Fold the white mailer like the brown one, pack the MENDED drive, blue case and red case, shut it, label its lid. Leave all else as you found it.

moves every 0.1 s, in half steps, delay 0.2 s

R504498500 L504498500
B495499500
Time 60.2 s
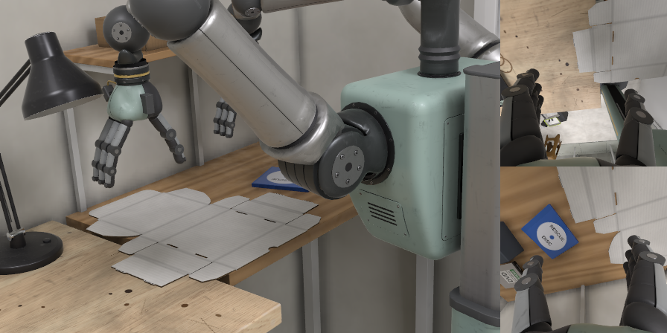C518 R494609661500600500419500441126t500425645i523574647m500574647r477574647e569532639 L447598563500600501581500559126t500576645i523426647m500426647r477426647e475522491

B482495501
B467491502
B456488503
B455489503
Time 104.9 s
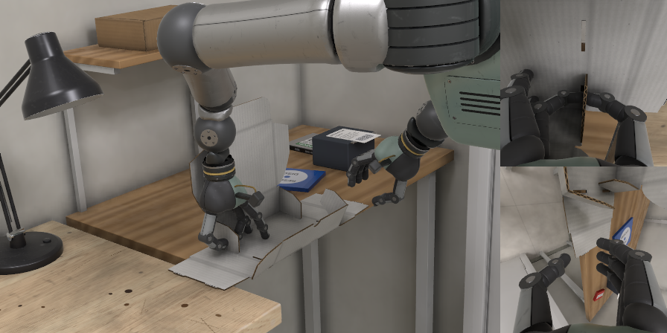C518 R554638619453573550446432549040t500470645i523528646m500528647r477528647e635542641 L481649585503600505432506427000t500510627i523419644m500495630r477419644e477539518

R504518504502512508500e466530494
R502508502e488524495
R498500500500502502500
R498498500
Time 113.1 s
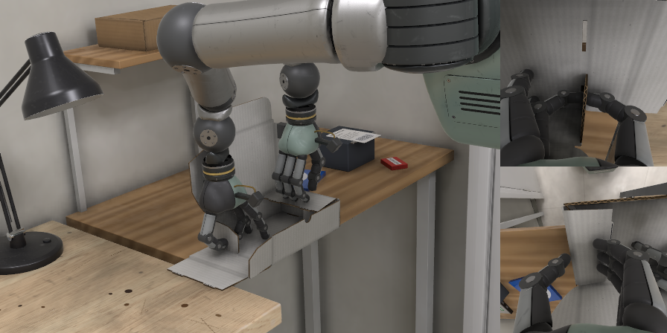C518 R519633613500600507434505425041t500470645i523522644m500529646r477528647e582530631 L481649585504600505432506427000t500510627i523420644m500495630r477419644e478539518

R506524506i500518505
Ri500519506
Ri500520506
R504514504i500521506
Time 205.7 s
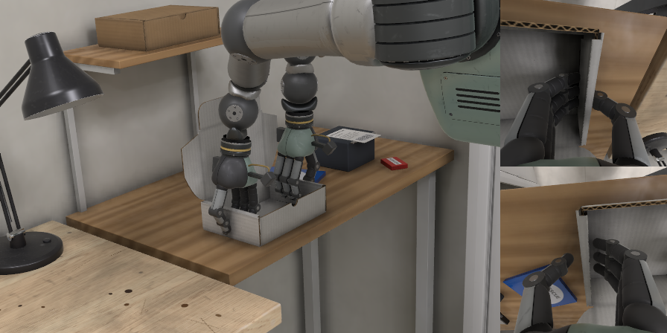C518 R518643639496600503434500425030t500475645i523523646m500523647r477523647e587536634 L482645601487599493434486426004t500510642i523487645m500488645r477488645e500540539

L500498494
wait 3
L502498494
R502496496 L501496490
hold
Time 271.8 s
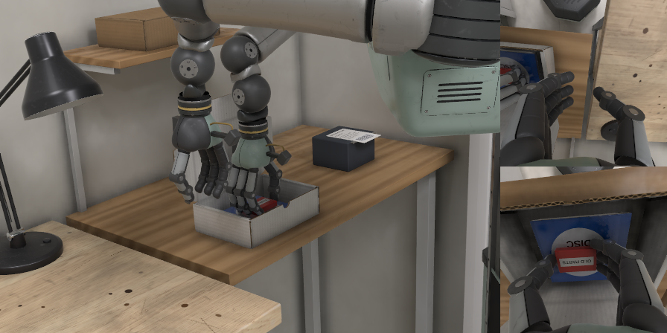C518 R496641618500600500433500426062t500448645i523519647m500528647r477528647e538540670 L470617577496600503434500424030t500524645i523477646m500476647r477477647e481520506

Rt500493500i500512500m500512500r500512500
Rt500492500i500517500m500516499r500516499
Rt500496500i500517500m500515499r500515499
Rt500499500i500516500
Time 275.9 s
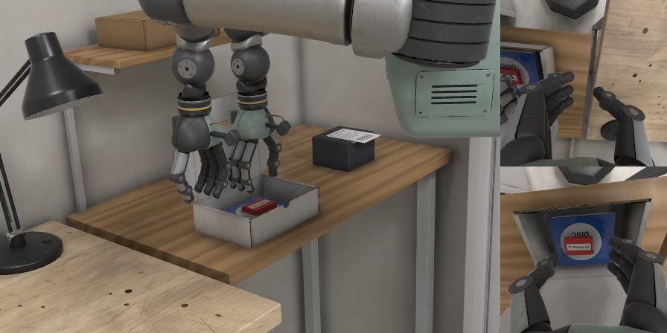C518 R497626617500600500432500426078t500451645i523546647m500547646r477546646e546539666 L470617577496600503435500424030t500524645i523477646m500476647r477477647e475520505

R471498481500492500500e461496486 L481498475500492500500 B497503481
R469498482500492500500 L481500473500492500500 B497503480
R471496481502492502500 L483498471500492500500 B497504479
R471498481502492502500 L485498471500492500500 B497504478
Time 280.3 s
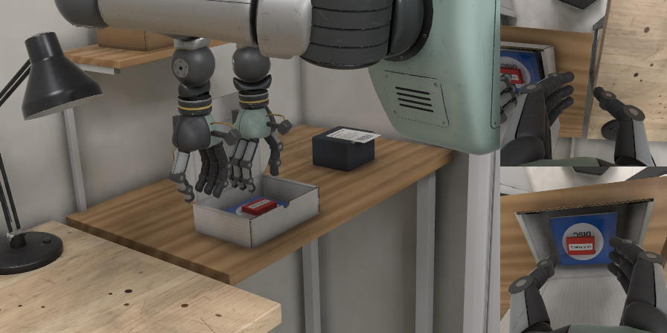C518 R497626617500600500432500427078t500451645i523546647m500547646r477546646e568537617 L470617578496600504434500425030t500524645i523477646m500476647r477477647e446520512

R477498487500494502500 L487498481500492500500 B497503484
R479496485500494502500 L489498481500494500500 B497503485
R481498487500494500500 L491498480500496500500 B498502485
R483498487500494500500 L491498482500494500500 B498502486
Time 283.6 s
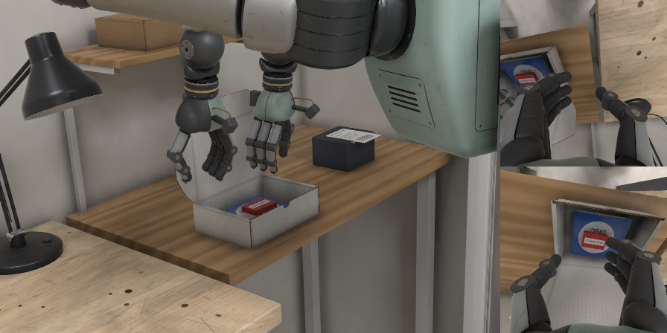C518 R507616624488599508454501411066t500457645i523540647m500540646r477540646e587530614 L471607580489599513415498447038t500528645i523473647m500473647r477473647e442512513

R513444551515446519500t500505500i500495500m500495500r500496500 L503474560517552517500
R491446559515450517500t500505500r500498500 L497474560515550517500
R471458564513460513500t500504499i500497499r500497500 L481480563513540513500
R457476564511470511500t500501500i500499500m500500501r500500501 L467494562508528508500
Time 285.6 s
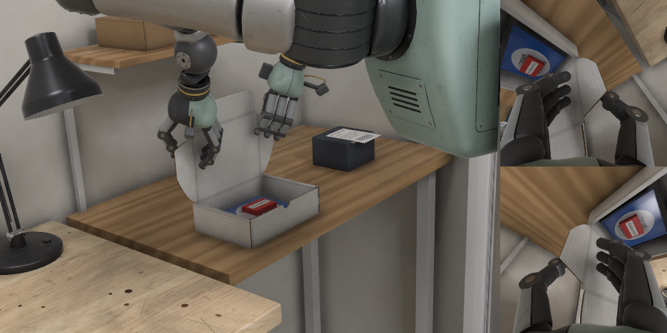C518 R503608649460591510514517402039t500471645i523528647m500528647r477527647e602526620 L464608608485591539402483503040t500529645i523472647m500472647r477472647e443516518

L504498498
hold
R504498498498504500500t500503500i500497500m500497500r500496500 L504498500502496498500t500497500i500503500m500504500r500504500
R502496496494514502500t500505500i500495500m500495500r500495500 L506496500502486494500t500495500i500505500m500505500r500505500
R502496494490520502500i500495500m500495500r500495500 L508496500504478492500m500505500r500505500
R502494494490522502500t500500501i500499500m500499500r500499500 L508494502503476490500t500496500i500505500m500505500r500504500
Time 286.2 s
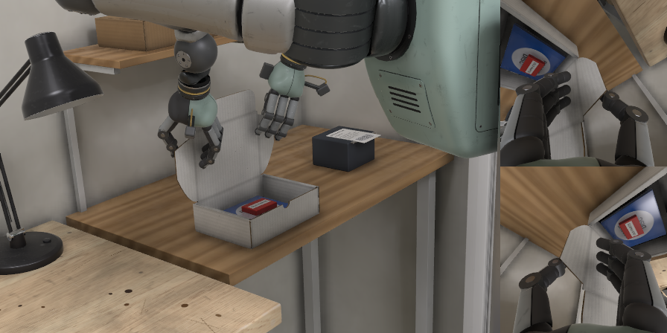C518 R503608649460591510512517402039t500471645i523528647m500528647r477527647e603526620 L464608608486591539401484502039t500529645i523472647m500472647r477473647e443516518

R504494494488526503500t500505498i500498499m500498499r500498499 L508496500503474490500i500501500m500501500r500502500
R506494492488528505500t500514495i500494498m500494498r500493498 L510494498503472490500t500490497i500504499m500505499r500506498
R507496490488530505500t500516494i500493498m500493498r500492497 L512494493505470488500t500481493i500508497m500509497r500512496
R509494490486530505500t500516495i500493498m500493498r500490497 L512494493505470488500t500478491i500510496m500511496r500514495
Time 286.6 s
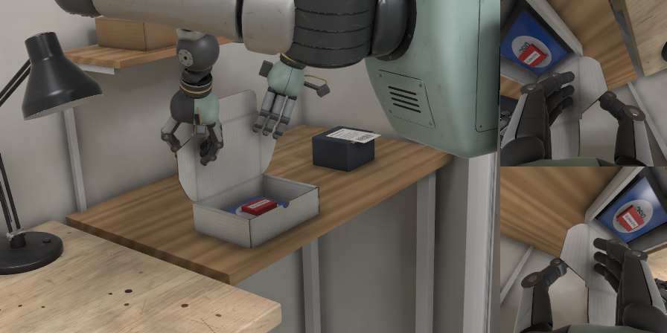C518 R503608649460591510496509401033t500473645i523524646m500524646r477523647e603527621 L466607609486591539402491485030t500525645i523478646m500478647r477476647e443517519

R507492488486530505500t500514495r500488496 L512492493505470488500t500484494i500506498m500506498
R505494486486530505500t500511496i500497499m500497499 L514492495505468488500t500488496i500504500m500504500r500511498
R505496486486530503500t500512496i500495499m500495499r500490498 L514494497505468488500t500496499i500500501m500500501r500507499
R505496488488532503500t500507498i500497500m500497500r500493499e498504500 L514494497505470488500t500500501i500499502m500499501r500504500e504498510
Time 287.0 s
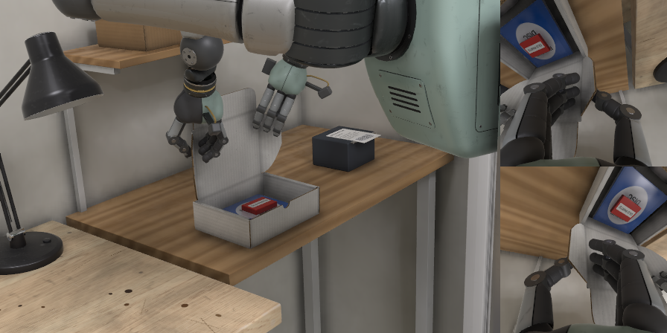C518 R504607647459591510474499403015t500483642i523516644m500516644r477520645e605529621 L467606607486591539407501464009t500514641i523486643m500487644r477481645e443518518

R505494488488530503500t500502500i500500501m500500501r500495500 L514494497505470488500t500502502
R503494488488528505500t500499502i500502502r500496500 L514494499505472488500t500502501i500498501m500498501r500502500
R501494486488528505500t500498502m500502502r500497500 L516496501503472488500t500502501i500498501m500498501
R499496484488528505500t500497501i500502501r500499500 L516496503503472490500t500502501m500498502r500500501
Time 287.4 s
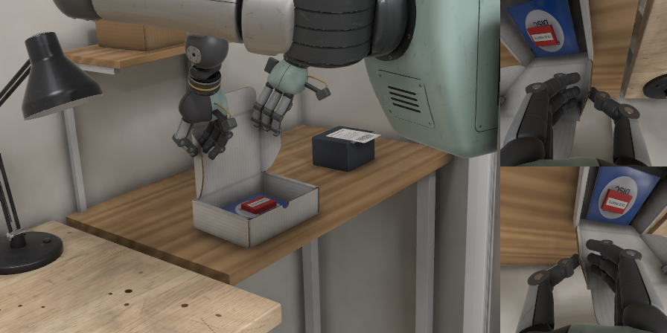C518 R505606644460591510454489412008t500488641i523513644m500513644r477517645e606530621 L470606607485591539418511444010t500514642i523485645m500487645r477484646e443518519

R495496482488528503500t500498501m500502501 L518496507505472490500m500498501
R491496476486528503500t500499501i500502501 L523496513505472488500
R485496471490522504500t500499500r500502501 L527496519503478490500t500499500i500499501m500499500
R478498469498508502500m500501501 L527496523502492498500
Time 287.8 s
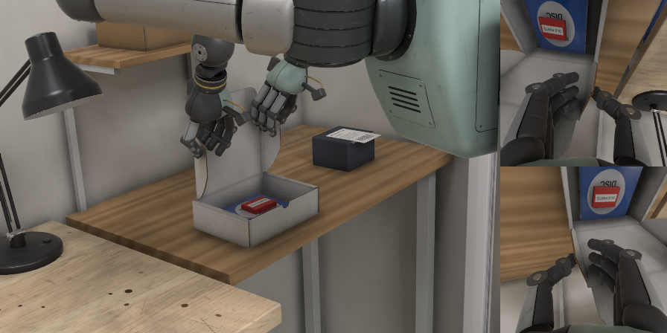C518 R505606642460591510437481425016t500482644i523515645m500515646r477514645e606532621 L472605608485591539433519429017t500520645i523484646m500485646r477486646e444519521

R495498480502494500500 L520496507500506502500t500498499i500499500m500499500
R530498502504488498500t500503499i500501500m500501500r500502501 L500496470498512504500r500498500
R563496513504488498500 L491494438498512506500t500498499i500499500m500498500r500496500
R574490502t500499500i500504500m500504500r500505500 L502490426t500501499i500496500m500495500r500495500e480490455
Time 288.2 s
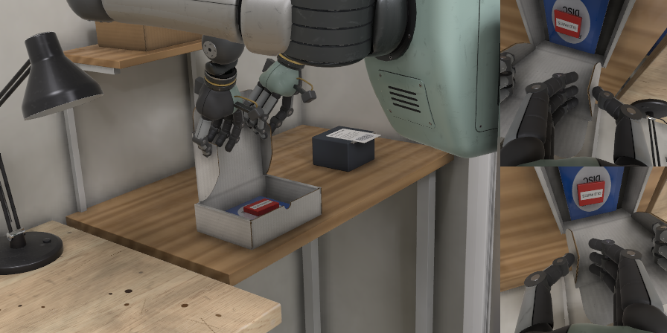C518 R502606637460591510431477431022t500477645i523517646m500517647r477515646e604534621 L477605611486591539439523424021t500522646i523483647m500484646r477485646e446520525

R562490493r500505500 L513490439t500502500
R536494494 L512494467r500497500
R516498499500500500500 L505500488
hold
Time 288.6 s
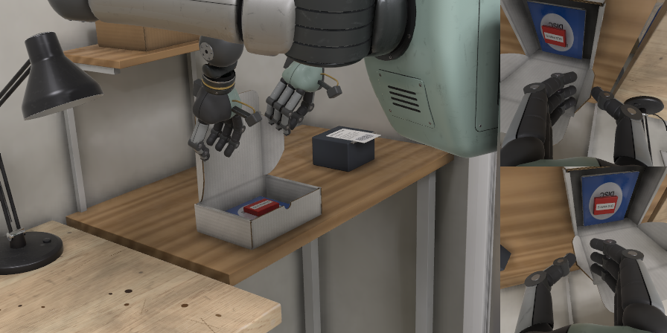C518 R514604638460591510435479427023t500478645i523519646m500519646r477519646e617533623 L477603598485591539434521427024t500521645i523480646m500480646r477481646e442518516

R500500500
hold
hold
hold
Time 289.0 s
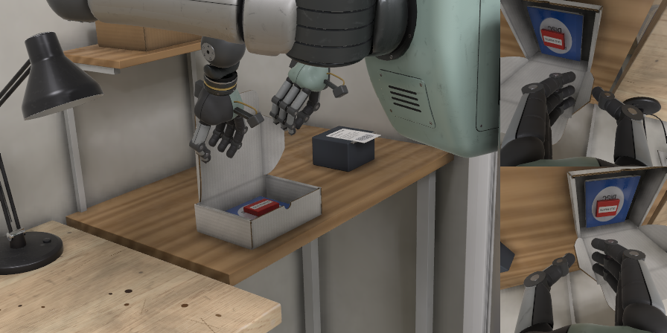C518 R516605639460591510435479427026t500477645i523521646m500521647r477521647e618533623 L477604597485591539435520427026t500522645i523479646m500479646r477479646e442518515

R502468498494526504500t500501500i500499500m500499500r500499500 L498496490500488496500t500502500i500498500m500499500r500498500
R502440498486550509500t500505500i500496500m500495500r500495500e498478500 L493496484499474490500t500506500i500495500m500495500r500495500e500500498
R502426496484558509500 L493496480501470488500t500509500i500492500m500492500r500491500
R500424496484560509500t500505500i500496500m500495500r500495500e490458499 L493496478501468490500t500511500i500489500m500489500r500489500e498500494
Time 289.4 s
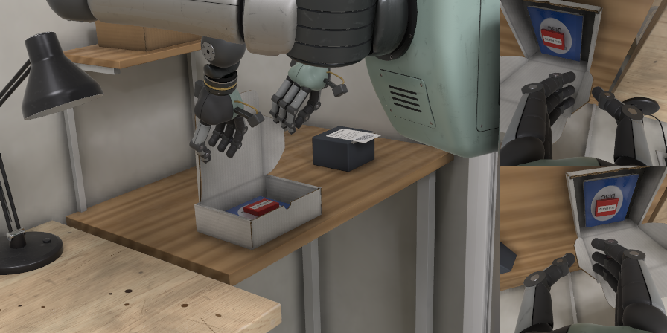C518 R516602638460591511430477433026t500477645i523521646m500521647r477521647e619533624 L477604596485591538437521425026t500523645i523479646m500479646r477479646e442518515

R494434494482560509500t500505500i500495500m500495500r500495500e482440495 L491496478499468490500t500511500i500489500m500489500r500489500e498502496
R484442493482560509500t500505500m500495500r500495500e472428491 L491496478499470490500e500500496
R465460488484560509500t500505500i500495500m500495500r500495500e449442487 L491496478499470490500e498492490
R447474483484560509500t500505500i500495500m500495500r500495500e427458482 L491496478499470488500e502484492
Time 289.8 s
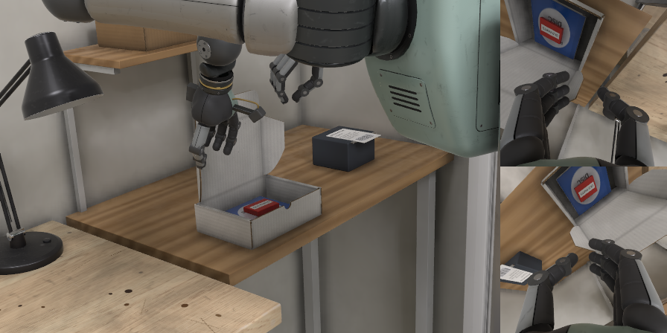C518 R515587638460590518410466472015t500483645i523516646m500515647r477515647e617523623 L475603592484592535459526413046t500532645i523468647m500468646r477468647e441518513

R435482477482560509500t500505500i500495500m500495500r500495500e415468474 L491498476499470488500e498488490
R433486477482560509500t500505500i500495500m500495500r500495500e412470468 L489498477499470490500
R433486479484560509500t500505500i500495500m500495500r500495500e410476462 L491498474499468490500
R437488481484558509500t500505500i500495500m500496500r500496500e412480458 L493498474499470490500e497492484
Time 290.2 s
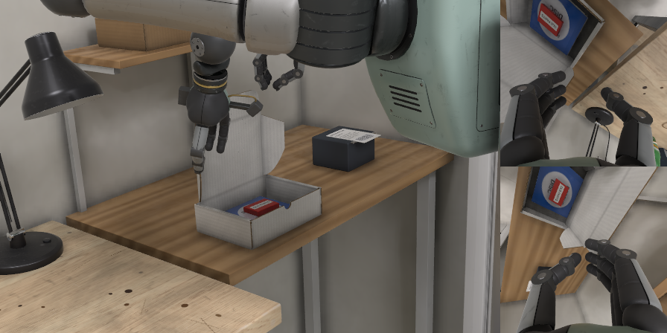C518 R505580635464590524410460517004t500488645i523511647m500510647r477510647e604512619 L472603588485594531481528406055t500537645i523464646m500464646r477465646e440515510

R447500489488546509500t500503498i500498499m500498499r500498499e426488460 L493496476499472490500e497484488
R460512496492530506500t500512494i500494497m500492496r500493497e444502471 L493496478499474490500e499492486
R480514501496516504500t500508497i500497499m500494498r500496499 L499498486500482494500e498496490
R494506502t500503499i500500501m500496499r500499500 L502498494e500500498
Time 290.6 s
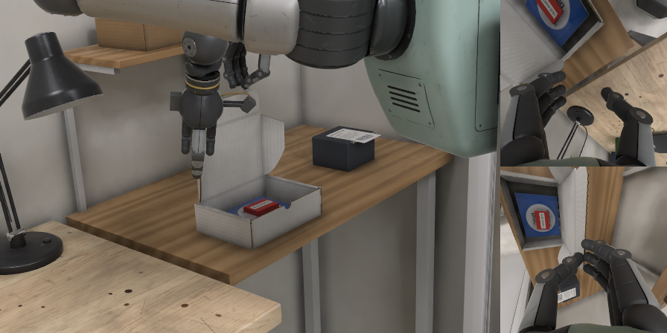C518 R491579631470591527428459556000t500492645i523506646m500507647r477505647e586507611 L470603582486595527505528404055t500537645i523464646m500464646r477464646e439514506

Ri500502501 L504498498
R504498498500500500500t500501499m500496498
hold
hold
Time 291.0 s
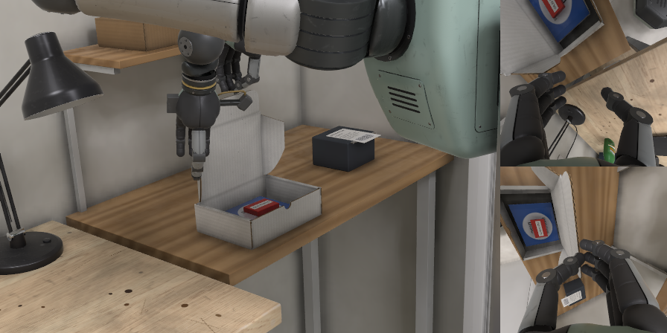C518 R487581632470591528433459562000t500493644i523504646m500507648r477502646e583509609 L469603581486595526514528405055t500537645i523464646m500464646r477464646e439513504

R504498498m500496499
hold
hold
L504500500
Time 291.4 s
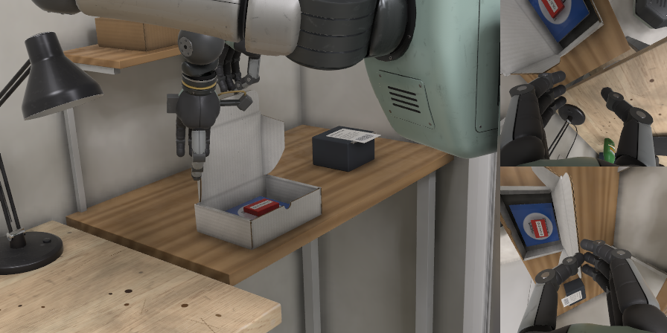C518 R487581632470591528433460562000t500493644i523505646m500507647r477503646e582509609 L469603580486596526514528405055t500537645i523464646m500464646r477464646e439513504

hold
hold
hold
R507512490
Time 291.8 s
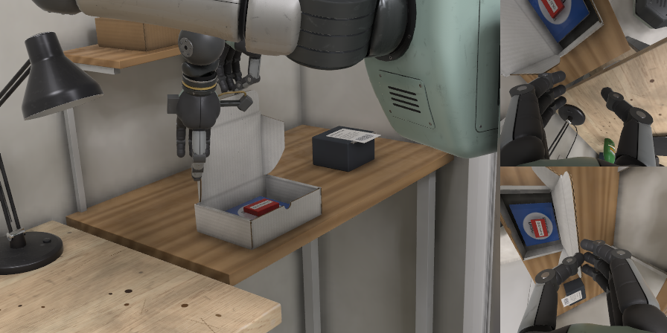C518 R487581632470591528433460562000t500493644i523505646m500507648r477503646e582509609 L469603580486596526514528405055t500537645i523464646m500464646r477464646e439514504

R515524481
R527522473
R536518466
R536528466 L502498500
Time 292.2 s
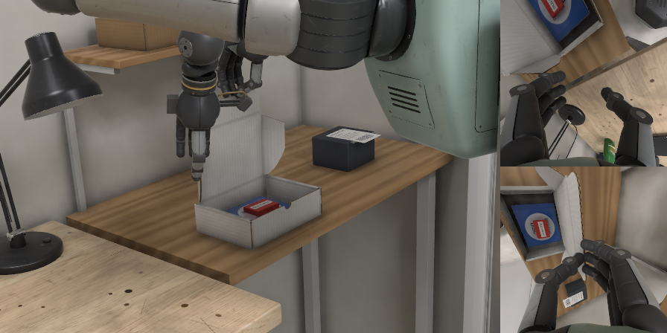C518 R489583629470591528433459562000t500493644i523505646m500507648r477503645e583510610 L469603580486596526514528405055t500537645i523464646m500464646r477464646e439514504

R533538470
R529550475
R521562483t500504499i500500501m500497499r500501503e511530511
R508566496e504532508
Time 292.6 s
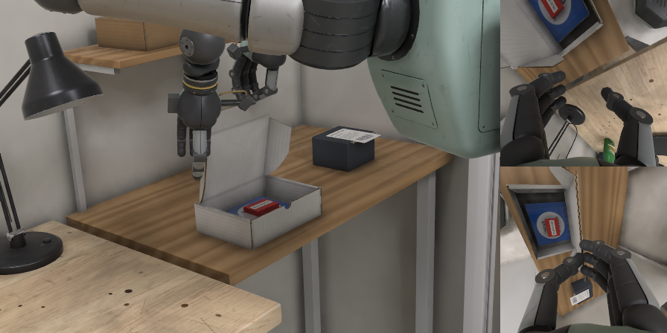C518 R496586622470591529433458561000t500493644i523503645m500505647r477500643e589511613 L469603580486595526514528405055t500537645i523464646m500464646r477464646e439514504

R498558504t500504499r500503502e492532502
R493550510e488528499
R491542510t500504498i500499499m500495498r500501500
R492524508t500505498
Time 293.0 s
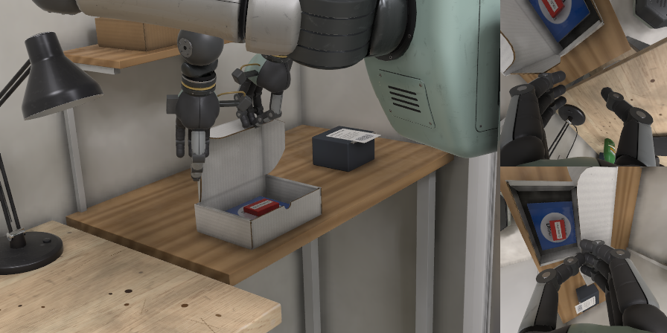C518 R497599622471592528433460562000t500494644i523504646m500506647r477501645e590517614 L469603581486596526514528405055t500537645i523464646m500464646r477464646e439514504

R498510504t500506497i500498499m500493497r500499499
R500504502t500507497
Rt500508497m500492497r500498500
Rt500508497i500498500m500491497r500498500
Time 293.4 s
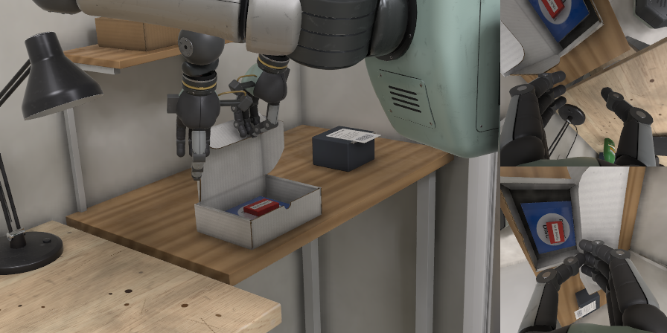C518 R495603623470591528433459562000t500495644i523502645m500507648r477501645e588520614 L469603580486595526514528405055t500537645i523464646m500464646r477464646e439514504

Rt500502499i500502501m500495498r500501501
Rt500500499m500496498r500503501
Rt500499499r500503501
hold
hold
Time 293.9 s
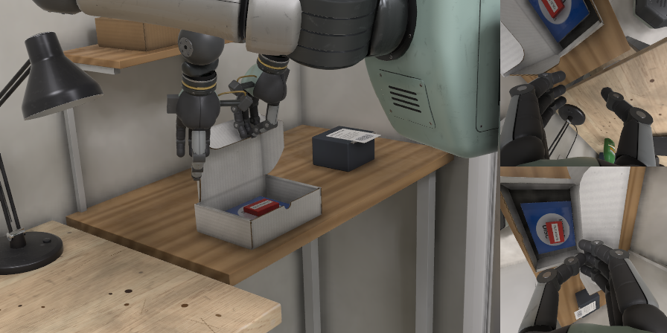C518 R495603624470591528433459562000t500495644i523502645m500508648r477501645e588520614 L469603580486596526514528405055t500537645i523464646m500464646r477464646e439514504

R538498496500492498500m500497499
R568494499500484496500t500492502i500510502m500506501r500510502
R573494518502474494500t500477502i500518502m500517501r500522502
R564496535502466492500t500474501i500530501m500523500r500526501
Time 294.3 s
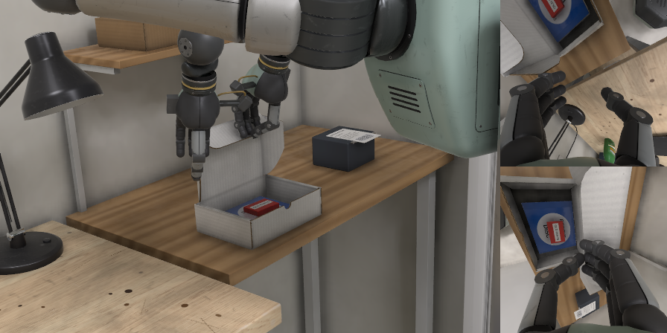C518 R498603623470592527431460560000t500493644i523503646m500507647r477502646e590520615 L469603580486596526514528405055t500537645i523464646m500464646r477464646e439514504

R556498543499464490500t500474500m500525499r500521499
R552500545499464490500i500517499r500518499e549488512
R552500543501464490500m500511499
R554498543501462490500m500504500r500507500
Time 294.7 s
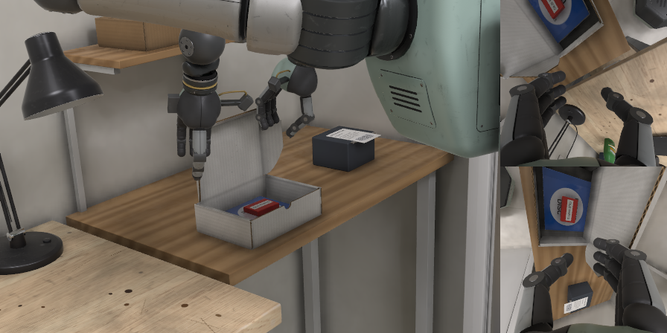C518 R511602630470593521417464543038t500471645i523528647m500527648r477525647e605518620 L469603581486595526514528405055t500537645i523464646m500464646r477464646e439513504

R554498541502464492500t500499500m500501500
R549498550502466492500m500499500r500501500 L498498502500498500500
R527498569500476494500 L467494524
R498498584500488496500 L434494547500496498500
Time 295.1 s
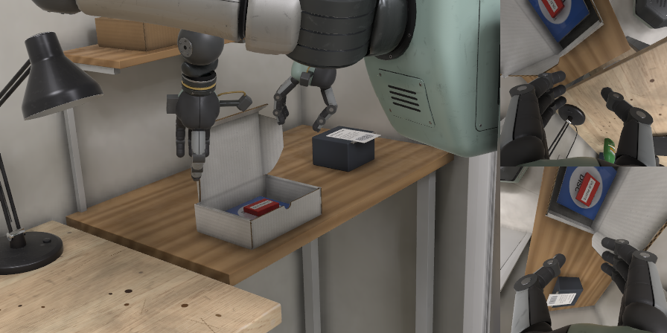C518 R522603639472595514406469518057t500462645i523535647m500537647r477536647e615516622 L469603580486596526514528405055t500537645i523464646m500464646r477464646e439513504

R456502578e421506486 L427498568
R423504556e393510475 L448500581
R410500507e394510469 L494500586
R416498458e416508470 L540498582
